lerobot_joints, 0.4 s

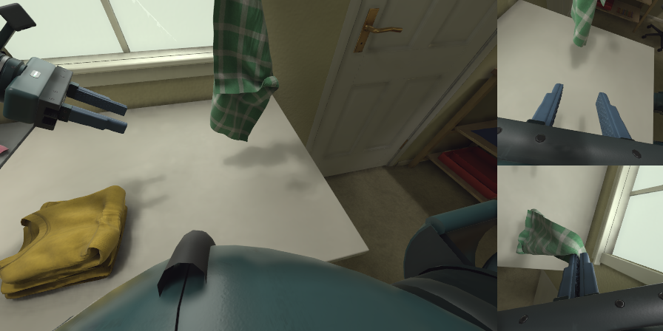R joints 129 25 -74 65 -77 100 -73, 507 -111 1288, 46 29 -84, 70 46 54, 2. L joints 78 60 -60 108 117 -70 -35, 453 142 1021, 13 -74 -66, -99 -15 -2, 48. Torso joints 298. Base. Head -14 48. Camera 105 -19 1224, 64 -16 -75, -24 -97 0
{"right_j1.pos": 128.8, "right_j2.pos": 24.9, "right_j3.pos": -74.2, "right_j4.pos": 65.4, "right_j5.pos": -77.1, "right_j6.pos": 100.3, "right_j7.pos": -73.4, "right_grip.pos": 2, "left_j1.pos": 78.4, "left_j2.pos": 59.5, "left_j3.pos": -59.5, "left_j4.pos": 107.9, "left_j5.pos": 116.8, "left_j6.pos": -69.6, "left_j7.pos": -34.7, "left_grip.pos": 43, "t1.pos": 298.1, "forward.pos": 0.0, "left.pos": 0.0, "turn_left.pos": 0.0, "pan.pos": -13.8, "tilt.pos": 48.5}

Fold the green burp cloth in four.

{"right_j1.pos": 127.4, "right_j2.pos": 24.9, "right_j3.pos": -72.5, "right_j4.pos": 63.2, "right_j5.pos": -75.3, "right_j6.pos": 100.8, "right_j7.pos": -81.6, "right_grip.pos": 0, "left_j1.pos": 72.9, "left_j2.pos": 56.5, "left_j3.pos": -56.7, "left_j4.pos": 101.3, "left_j5.pos": 127.6, "left_j6.pos": -66.4, "left_j7.pos": -46.8, "left_grip.pos": 43, "t1.pos": 298.6, "forward.pos": -0.3, "left.pos": 0.2, "turn_left.pos": 0.0, "pan.pos": -13.8, "tilt.pos": 48.5}
